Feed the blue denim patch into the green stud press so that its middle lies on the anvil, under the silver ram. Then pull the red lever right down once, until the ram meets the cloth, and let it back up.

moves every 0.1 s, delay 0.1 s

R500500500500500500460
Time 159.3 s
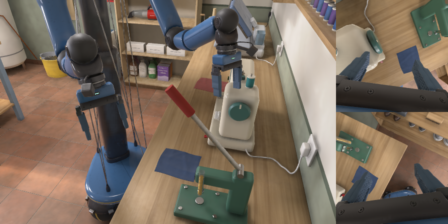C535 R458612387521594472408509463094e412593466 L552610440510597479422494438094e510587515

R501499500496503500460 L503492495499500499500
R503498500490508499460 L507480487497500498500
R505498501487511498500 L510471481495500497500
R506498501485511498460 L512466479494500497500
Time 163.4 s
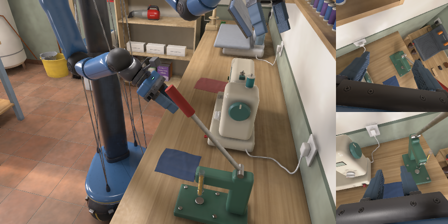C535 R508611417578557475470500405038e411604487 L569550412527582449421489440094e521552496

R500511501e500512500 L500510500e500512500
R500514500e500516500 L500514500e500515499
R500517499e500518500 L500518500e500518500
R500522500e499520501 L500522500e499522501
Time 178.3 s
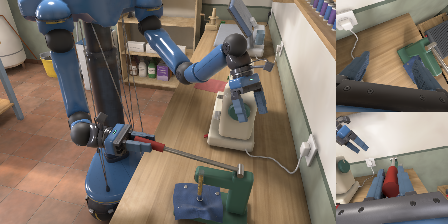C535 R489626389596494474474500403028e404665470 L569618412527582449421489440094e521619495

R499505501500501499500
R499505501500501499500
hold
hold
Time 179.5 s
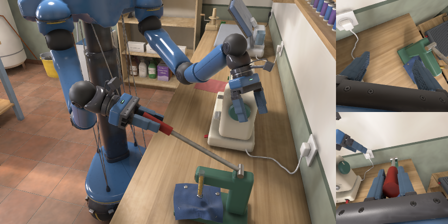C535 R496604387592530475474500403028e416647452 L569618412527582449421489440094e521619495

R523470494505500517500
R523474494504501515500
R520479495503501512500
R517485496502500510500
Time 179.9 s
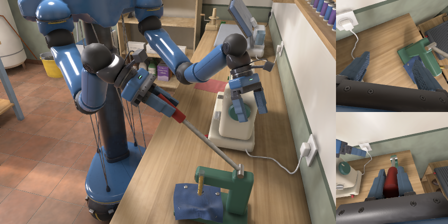C535 R506590384581555478474500404026e431616442 L569618412527582449421489440094e521619495

R512490497501500506500 L500500500
R508495499501500504530
R505498500
hold
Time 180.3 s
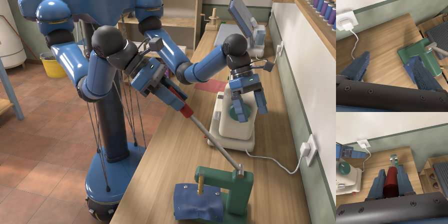C535 R510586383576561479474500403026e434607442 L569618412527582449421489440094e521619495

R501501501
hold
hold
hold
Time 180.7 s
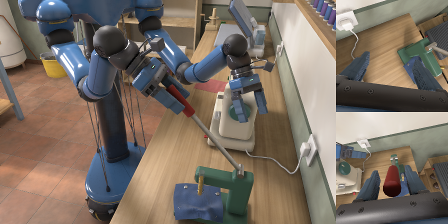C535 R511587384576561479474500403056e434608442 L569618412527582449421489440094e521619496

hold
hold
hold
hold
R491498503499500498538
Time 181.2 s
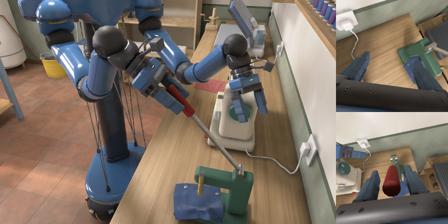C535 R510587383576561479474500403056e434608442 L569618412527582449421489440094e521619495

R481496505499500497500
R471494508499500496500
R465492510499500495500
R464493510499500494500
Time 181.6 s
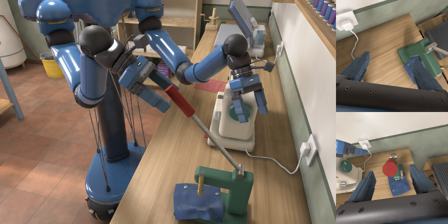C535 R499584386580556478473500404090e428616441 L569618412527582449421489440094e521619495

R467494510499500495500
R475496508499499496500
R484497505499499497500
R493498503
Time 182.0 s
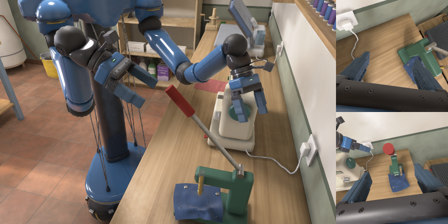C535 R487582390584550477474500404094e421622439 L569618412527582449421489440094e521619495

R498499501
hold
hold
hold
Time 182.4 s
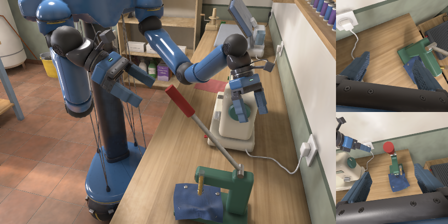C535 R487582390584550477474500403094e420622439 L569618412527582449421489440094e521619495

hold
hold
hold
hold
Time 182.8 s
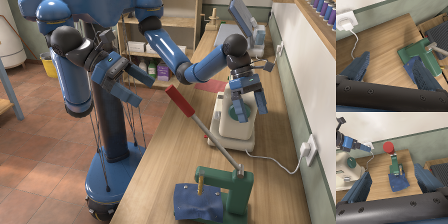C535 R487582390584550477474500403094e420622439 L569618412527582449421489440094e521619495

done
